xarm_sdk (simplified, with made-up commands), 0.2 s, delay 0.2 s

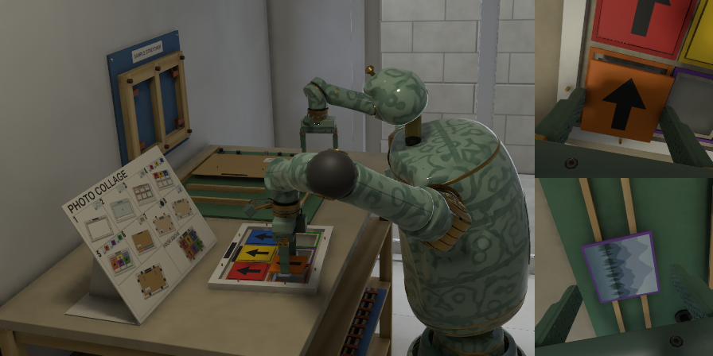R 368 -617 65, 0 -1 -100, 98 -20 0, 94. L 454 126 48, 1 -1 -100, -15 -99 1, 79. Base. Camera 384 1579 791, 7 -94 -35, -100 -5 -6
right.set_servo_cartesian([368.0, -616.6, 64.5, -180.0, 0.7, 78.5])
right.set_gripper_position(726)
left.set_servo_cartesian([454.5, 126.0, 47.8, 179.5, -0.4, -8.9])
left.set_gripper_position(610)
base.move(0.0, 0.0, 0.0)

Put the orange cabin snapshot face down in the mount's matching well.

right.set_servo_cartesian([367.8, -615.0, 35.0, -179.9, 0.7, 78.5])
left.set_servo_cartesian([455.5, 126.5, 27.6, 180.2, -0.6, -8.9])
left.set_gripper_position(564)
base.move(-0.1, 0.0, 0.0)
